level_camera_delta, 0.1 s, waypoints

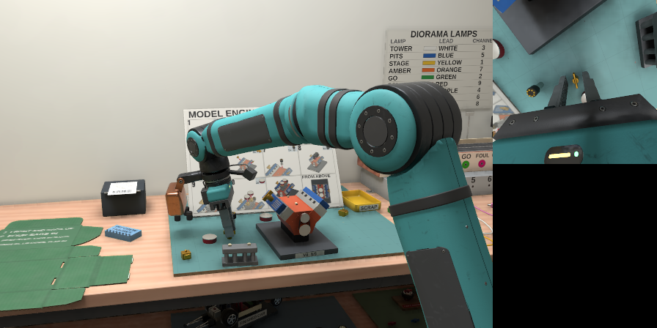R -44 440 1088, 21 98 -1, -6 0 -100, 29. Camera 473, 0 24 97, 100 1 0

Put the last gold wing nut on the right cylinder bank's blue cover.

R501503500501501500500
